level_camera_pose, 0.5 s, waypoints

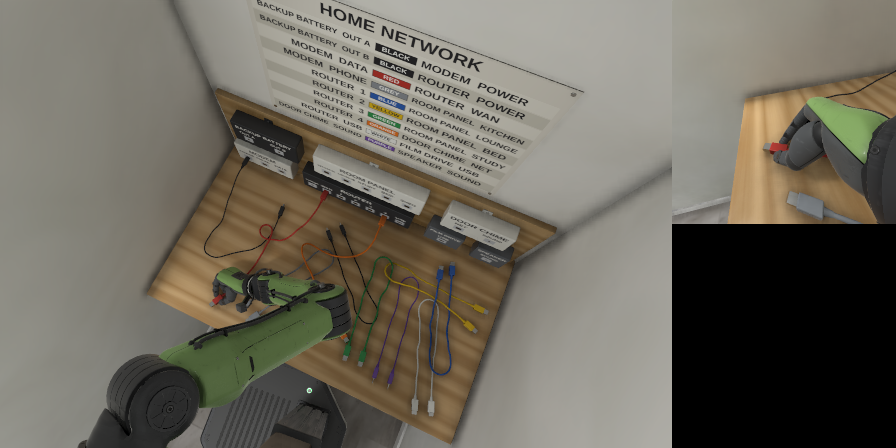R -329 1249 196, -48 79 -38, -62 1 79, 3, tips 16 34 124, 16 59 125, 7 44 69, -10 40 61. Base. Camera 2063, -1 95 31, 100 1 0
R418812299452579462438501579003t500500500i500500500m500500500r500500500 B500500500

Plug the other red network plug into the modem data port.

R419807300452575455435503576000t501513496i502487496m500500494r500501496
